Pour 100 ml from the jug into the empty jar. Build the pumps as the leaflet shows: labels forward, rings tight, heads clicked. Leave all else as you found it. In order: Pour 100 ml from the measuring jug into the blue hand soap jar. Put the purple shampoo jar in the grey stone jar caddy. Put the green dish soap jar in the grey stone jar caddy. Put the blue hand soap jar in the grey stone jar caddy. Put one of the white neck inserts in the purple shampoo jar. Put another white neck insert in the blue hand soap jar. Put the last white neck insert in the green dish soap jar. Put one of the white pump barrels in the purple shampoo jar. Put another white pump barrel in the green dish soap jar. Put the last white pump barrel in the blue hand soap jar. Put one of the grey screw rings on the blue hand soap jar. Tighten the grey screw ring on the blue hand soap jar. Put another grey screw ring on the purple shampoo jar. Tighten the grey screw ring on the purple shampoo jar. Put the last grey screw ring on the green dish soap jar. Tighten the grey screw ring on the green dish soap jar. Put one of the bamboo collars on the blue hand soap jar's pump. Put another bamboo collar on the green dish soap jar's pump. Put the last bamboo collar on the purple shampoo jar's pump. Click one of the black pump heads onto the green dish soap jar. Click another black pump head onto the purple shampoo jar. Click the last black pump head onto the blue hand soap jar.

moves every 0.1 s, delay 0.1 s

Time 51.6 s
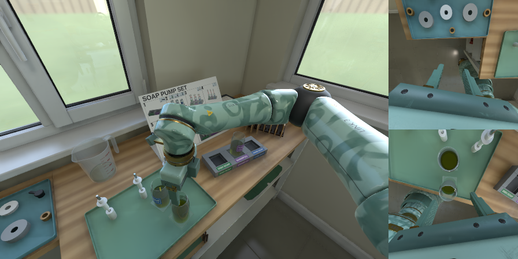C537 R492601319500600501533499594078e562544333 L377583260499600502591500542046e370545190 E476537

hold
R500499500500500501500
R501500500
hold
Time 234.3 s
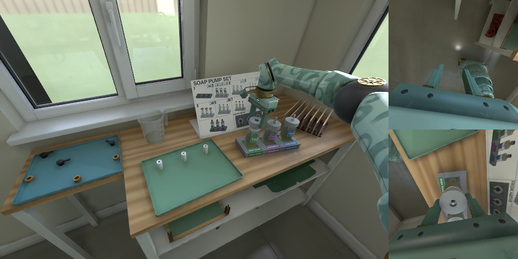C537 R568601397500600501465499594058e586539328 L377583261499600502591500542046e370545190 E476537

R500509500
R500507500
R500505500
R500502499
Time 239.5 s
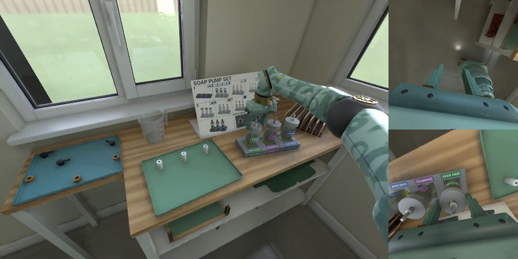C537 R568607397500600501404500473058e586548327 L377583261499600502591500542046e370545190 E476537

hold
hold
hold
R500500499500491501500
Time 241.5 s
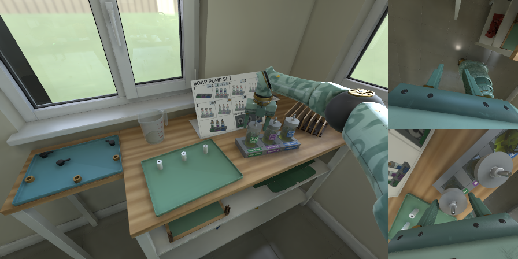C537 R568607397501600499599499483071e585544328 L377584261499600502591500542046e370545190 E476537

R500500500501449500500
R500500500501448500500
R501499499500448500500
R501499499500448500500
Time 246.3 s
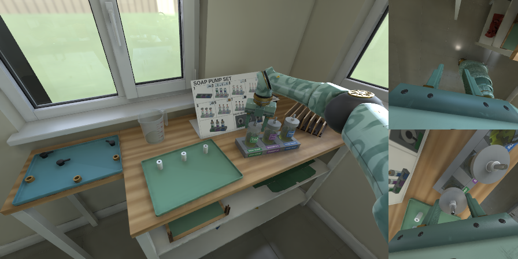C537 R568607397501600499588499453057e585545328 L377583261499600502591500542046e370545190 E476537

R500500500500553500500
R501500500500552500500
R501500500500552500500
R501500500500550500500
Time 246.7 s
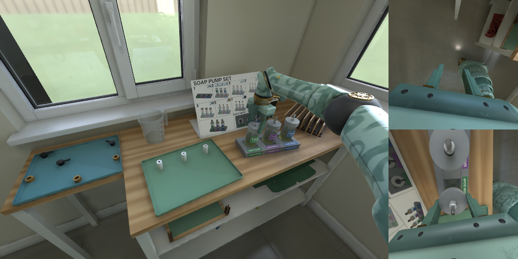C537 R568608397500600499531499405057e585546328 L377583261499600502591500542046e370545190 E476537

R500500500500539500500
R500500500500526500500
R500500500500521500500
R500500500500519500500
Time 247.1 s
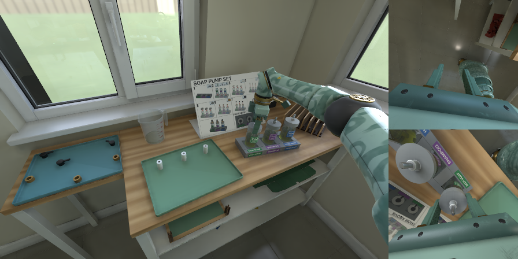C537 R568608397499600499473499404057e585547328 L377583261499600502591500542046e370545190 E476537

R500500499500519500500
R501500499500519500500
R501500500500519500500
R501500500500519500500
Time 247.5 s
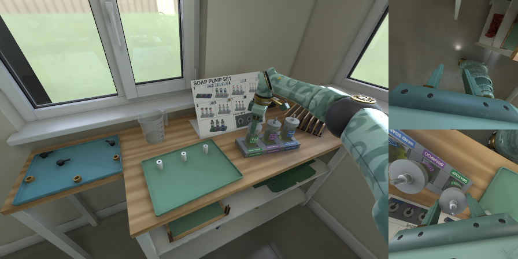C537 R568608397499600500450499413057e586548328 L377584261499600502591500542046e370545190 E476537

R500500500500519500500
R500500499500520500500
R500500499500517500500
R500500500500495500500
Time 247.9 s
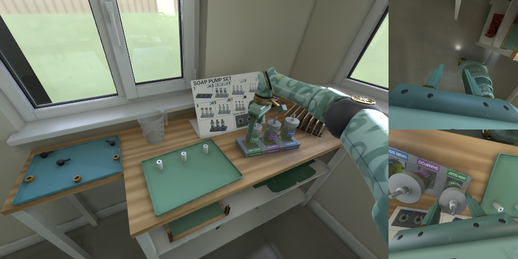C537 R568608397499600500428499430057e586548327 L377583261499600502591500542046e370545190 E476537

hold
hold
hold
hold
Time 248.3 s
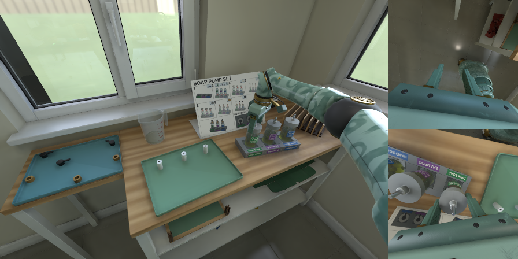C537 R568608397499600500431499428057e586548328 L377584261499600502591500542046e370545190 E476537

hold
hold
R501499499500498500517
hold
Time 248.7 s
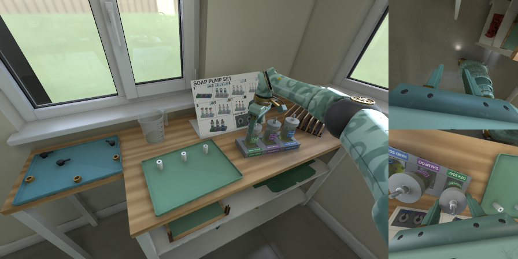C537 R568608397499600500431499428057e586548328 L377584261499600502591500542046e370545190 E476537

hold
hold
R500500500
hold
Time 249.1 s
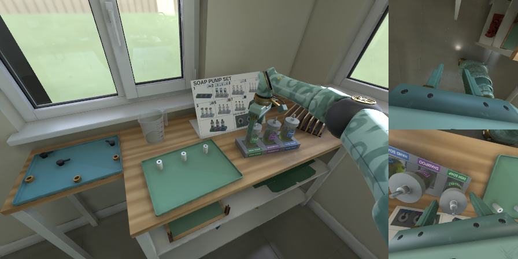C537 R568608397499600500432499427074e586548328 L377583261499600502591500542046e370545190 E476537

hold
hold
hold
hold
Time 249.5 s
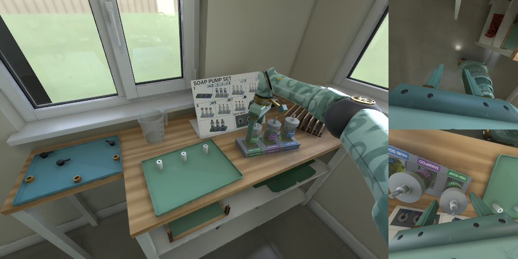C537 R568608397499600500432499427074e586548328 L377583261499600502591500542046e370545190 E476537

hold
hold
hold
R499493500
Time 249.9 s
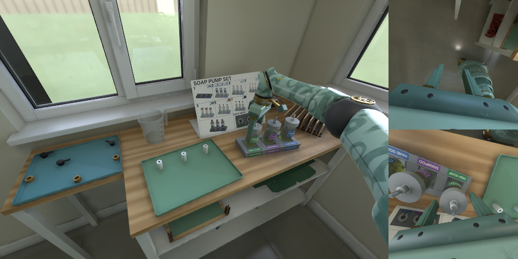C537 R568608397499600500432499427074e586548328 L377583261499600502591500542046e370545190 E476537

R499485500500499500500
R498480499500493500500
R497478498500485500500
R490476497500475500500
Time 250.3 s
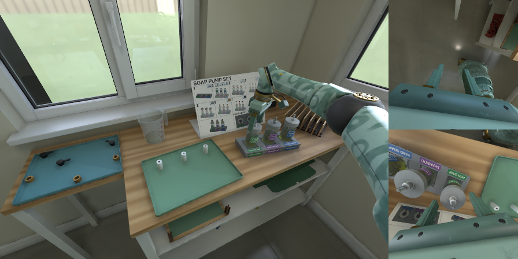C537 R567603397499600500435499424074e586546328 L377584261499600502591500542046e370545190 E476537

R482476496500468500500
R471487493500462500500
R463500491500458500500
R457510491500453499500
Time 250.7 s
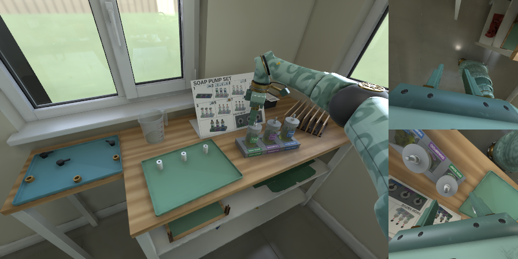C537 R560594396499600500475499403074e585541328 L377584261499600502591500542046e370545190 E476537

R452515490501449500500
R454521490501449500500
R460526491500450500500
R471530493500454501500
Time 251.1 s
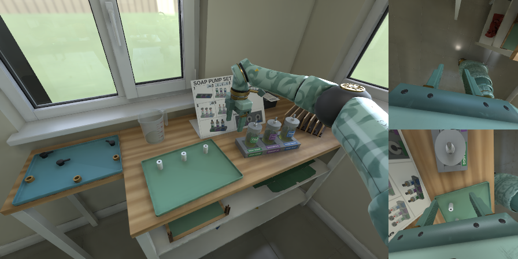C537 R540601392501600500546500411074e578543330 L377584261499600502591500542046e370545190 E476537

R481533496500460501500
R490529498500470501500
R496524499501479500500
R499519499501489500500
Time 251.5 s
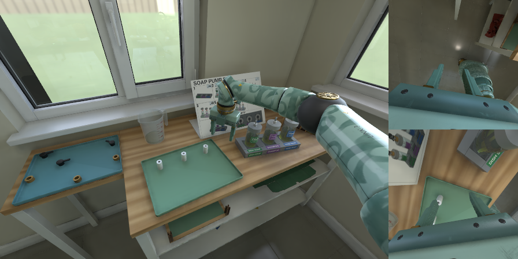C537 R531614390500600500588499452074e572549332 L377583261499600502591500542046e370545190 E476537

R500515499
R500508500
hold
hold
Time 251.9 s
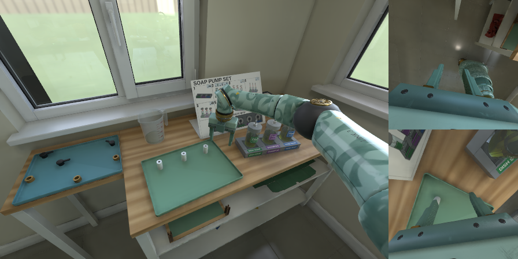C537 R530621390501600500592500461074e571552331 L377583261499600502591500542046e370545190 E476537

hold
hold
hold
B500501502
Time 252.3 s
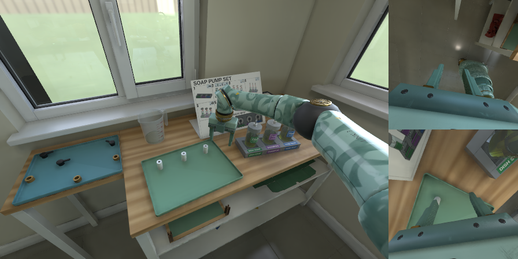C537 R530621390500600500592500461074e571552332 L377584261499600502591500542046e370545190 E476537

B502508510
B505520524
R497499499500499500500 B508532538
B509543551
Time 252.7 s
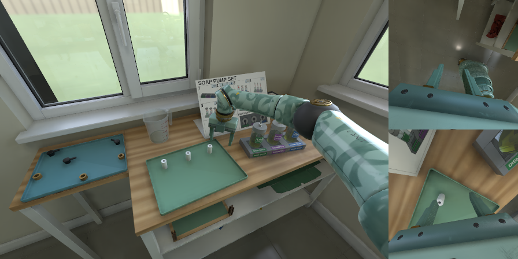C537 R530621390500600500592500461074e569552331 L377583260499600501591501543046e369545189 E476537

B510552561
B511557568
B512560573
B512562574
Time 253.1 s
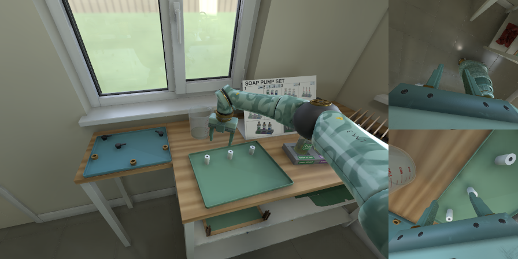C537 R530621390500600500592500461074e571552331 L377583260499600502591500542046e370545190 E476537

B512559571
B511554565
B509546556
B508537543
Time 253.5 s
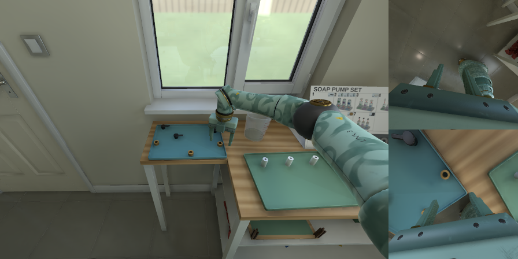C537 R531621390500600500592500461074e571552332 L377584261500600502591500542046e371545190 E476537

B506524529
B503512515
hold
hold
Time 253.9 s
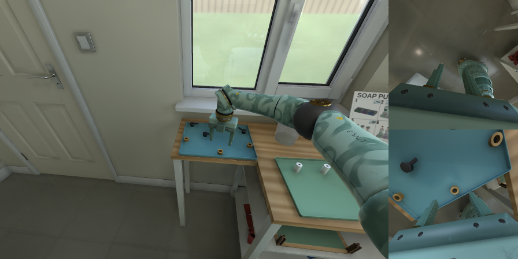C537 R531621390501600500592500461074e572552332 L377584261500600502591499542046e371545190 E476537

hold
hold
hold
hold
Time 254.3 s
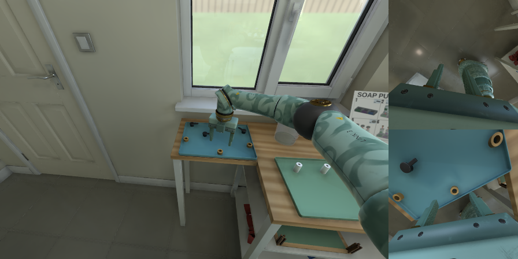C537 R531621390500600500592500461074e571552331 L377584261499600502591500542046e370545190 E476537

hold
hold
hold
hold
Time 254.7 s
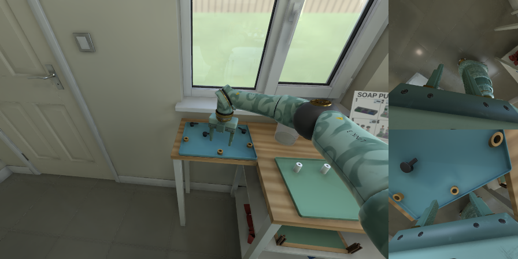C537 R530621390500600500592500461074e571552331 L377584261499600502591500542046e370545190 E476537

hold
hold
hold
hold
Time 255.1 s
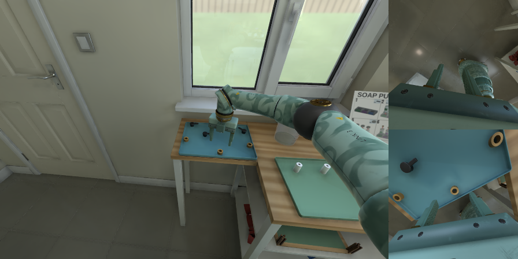C537 R530621390500600500592500461074e571552331 L377583261499600502591500542046e370545190 E476537

hold
hold
hold
hold
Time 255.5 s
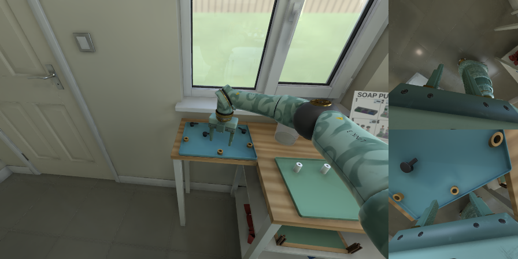C537 R530621390500600500592500461074e571552332 L377584261499600502591500542046e370545190 E476537

hold
hold
hold
hold
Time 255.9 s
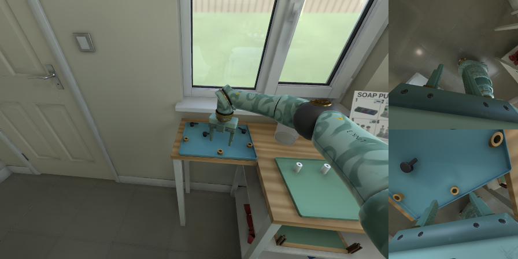C537 R530621390500600500592500461074e571552332 L377584261499600502591500542046e370545190 E476537

hold
hold
R500500500500500500466
R501504499500499500500
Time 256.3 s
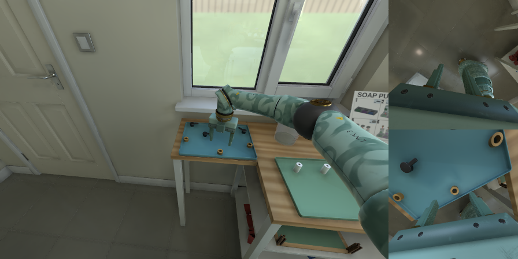C537 R530621390500600500592500461074e571552332 L377584261499600502591500542046e370545190 E476537

R501509499500498500500
R503518499500496500500
R503525499500495500500
R502527498
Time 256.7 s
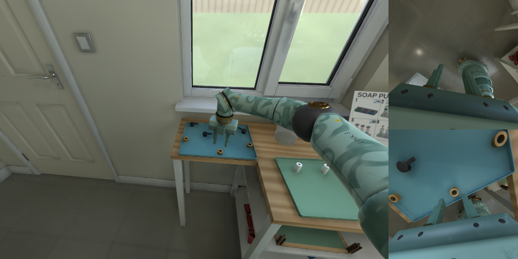C537 R531625390500600500593500464040e570554331 L377584261499600502591500542046e370545190 E476537

R501524499501499500500
R501518500
R500511500
R500505499
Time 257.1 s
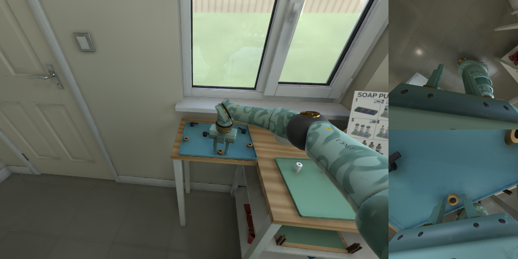C537 R532635389500600501594500467040e568560331 L377583261499600502591500542046e370545190 E476537

hold
hold
R500499500
hold
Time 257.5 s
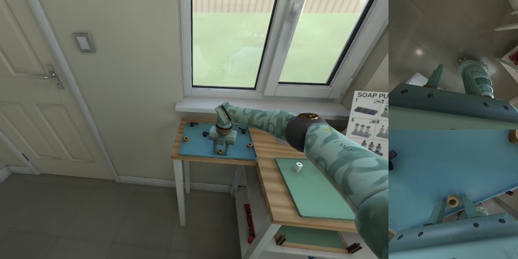C537 R532637389500600501594500467040e568560330 L377583261499600502591500542046e370545190 E476537

hold
R500499500500500500460
hold
hold
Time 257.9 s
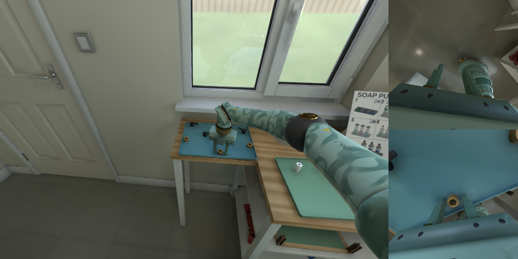C537 R532637389500600501594500467040e568560330 L377584261499600502591500542046e370545190 E476537

hold
hold
hold
hold
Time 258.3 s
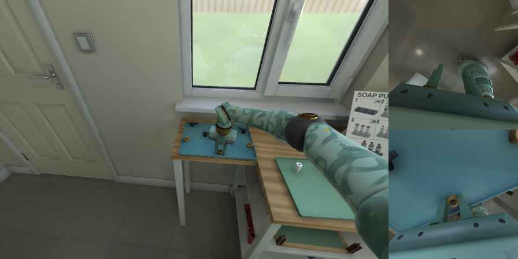C537 R532637389500600501594500467024e568560330 L377584261499600502591500542046e370545190 E476537

hold
hold
hold
hold
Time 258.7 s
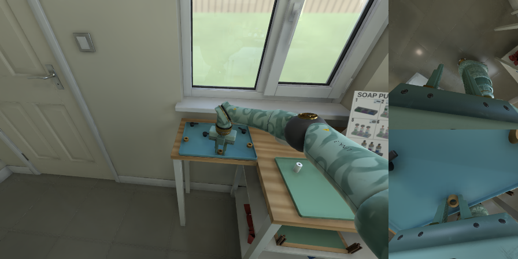C537 R532637389500600501594500467024e568560330 L377584261499600502591500542046e370545190 E476537

R500493499
R500485499
R501472500
R501460500
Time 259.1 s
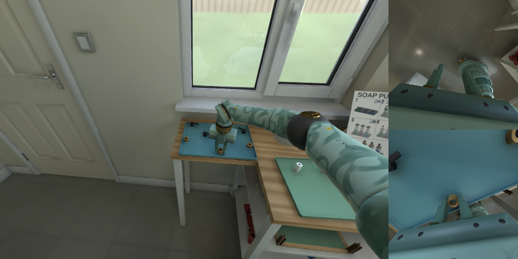C537 R532634389500600501594500467024e569559331 L377584261499600502591500542046e370545190 E476537

R502448500
R503442501
R505441502
R507445502
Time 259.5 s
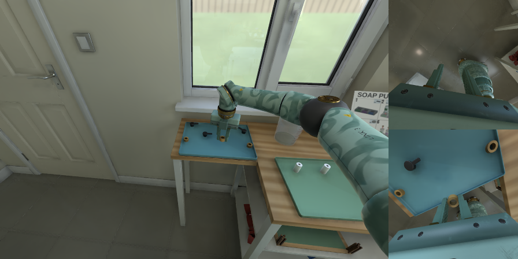C537 R532613390500600501594500467024e574548331 L377584261499600502591500542046e370545190 E476537

R510456504
R514468507
R522476511500499500500
R527480513
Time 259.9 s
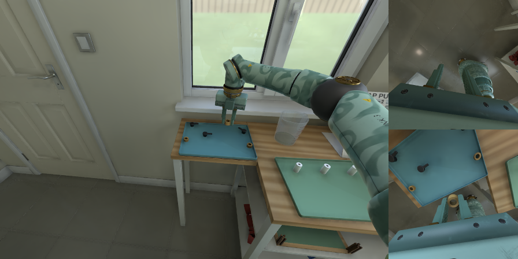C537 R536594392500600501594500467024e576538331 L377584261499600502591500542046e370545190 E476537

R523486510
R515491506
R508495503
hold
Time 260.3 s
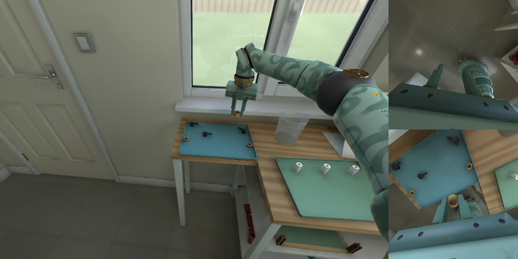C537 R546588396500600501595501468024e577535330 L377583261499600502591500542046e370545190 E476537

hold
R500500500
hold
hold
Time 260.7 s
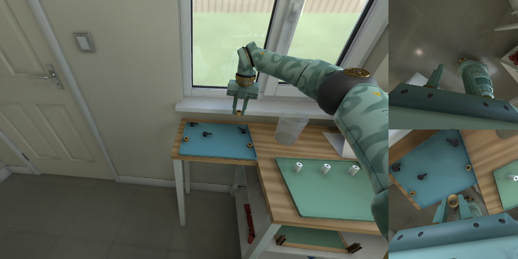C537 R546588396500600501595500468024e576535330 L377583261499600502591500542046e370545190 E476537

hold
hold
B500498497
B500491489
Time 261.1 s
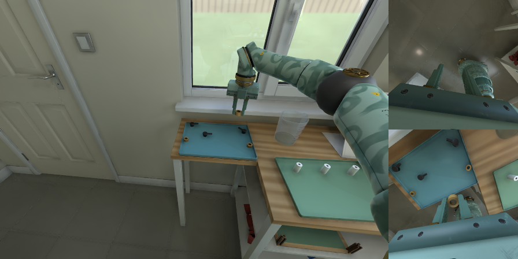C537 R546588396500600501595500468024e576535330 L377583261499600502591500542046e370545190 E476537

B501482478
B501472468
B501464458
B501456449
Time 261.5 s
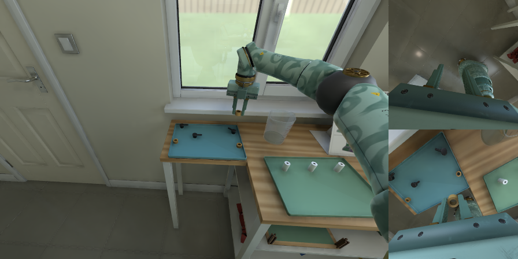C537 R546587396500600501595500468024e577535331 L377584261500600502591500542046e371545190 E476537

B501450440
B500445434
B500440428
B500437425
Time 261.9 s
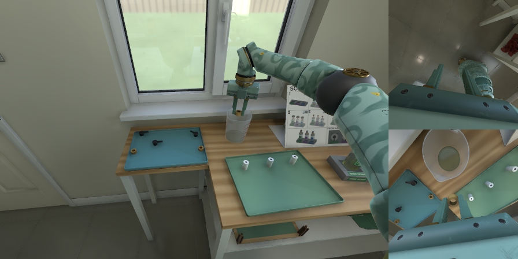C537 R546588396500600501595500468024e577535330 L377584261500600502591500542046e371545190 E476537

B500435422
B499435422
B499436424
B500438427
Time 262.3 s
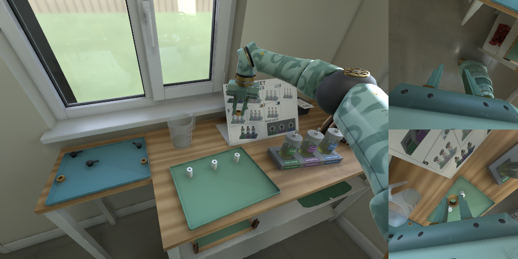C537 R546588396500600501595500468024e576535330 L377584260499600501591500542046e370545189 E476537

B500442431
B500447437
B501453444
B501460452
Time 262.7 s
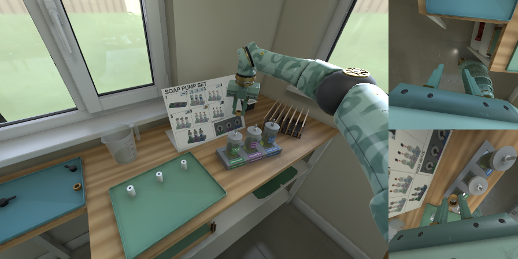C537 R546588396500600501595500468024e576535330 L377583260499600501591500542046e370545189 E476537

R499499499500500499500 B501468462
B501478473
R498498498 B501487484
hold
